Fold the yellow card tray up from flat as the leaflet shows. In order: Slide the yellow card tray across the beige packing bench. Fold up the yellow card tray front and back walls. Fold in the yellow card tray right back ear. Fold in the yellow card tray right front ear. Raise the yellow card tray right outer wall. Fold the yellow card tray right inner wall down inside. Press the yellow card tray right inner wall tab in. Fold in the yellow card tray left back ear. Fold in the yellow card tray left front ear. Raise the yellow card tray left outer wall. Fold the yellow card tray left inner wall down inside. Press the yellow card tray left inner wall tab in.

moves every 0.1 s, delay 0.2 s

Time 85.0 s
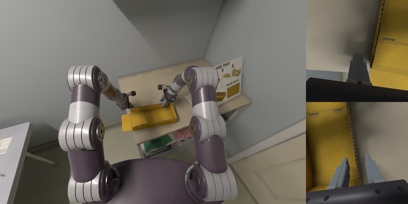C552 R516672380459591498481493598036e542573331 L462675378529591529518524405000e448564322

R497506499500500500500
hold
hold
R501499499500500500464
hold
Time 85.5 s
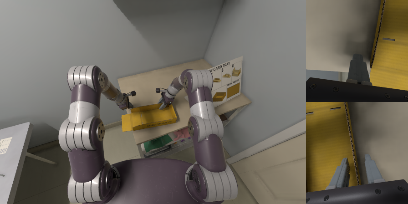C552 R514676380459591498481493598036e541575332 L462675378529591529518524405000e448564322

hold
hold
hold
hold
hold
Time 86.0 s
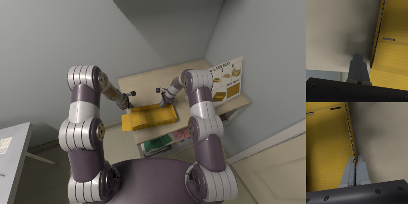C552 R514676380459591497481494598006e542575332 L462675378529591529518524405000e448564322

hold
hold
hold
L501498497
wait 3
R499500501501503500500 L500499504500502500500
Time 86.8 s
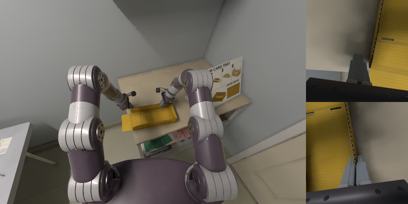C552 R514676380459591497481495598006e542575332 L463675377529591529519524405000e448564322

R499500502501506500500 L500499509500504500500
R499500502501509500500 L500500514500507500500
R499500502501511500500 L500499519501509500500
R499499502502510500500 L499499520501509500500
R499499502502507500500 L499499518500509500500
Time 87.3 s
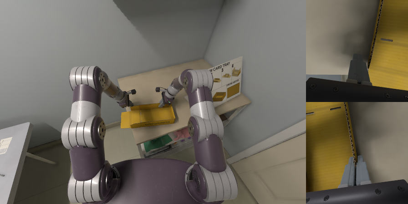C552 R513676381459591502493495600006e541574332 L463675383532591526509524403000e447567325

R500500501501504500500 L500499508500506500500
L500499496
L502499482
L505501471
L510501469
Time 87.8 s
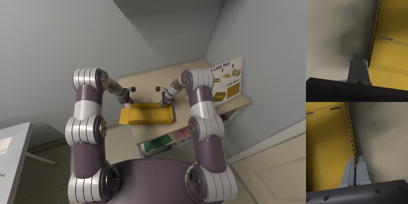C552 R513676382459591505500495600006e541573331 L463675383534591523500524403000e447569326

L515500470
L520500473
L524499477499500500500
L528499486496500502500
L529500497493499504500
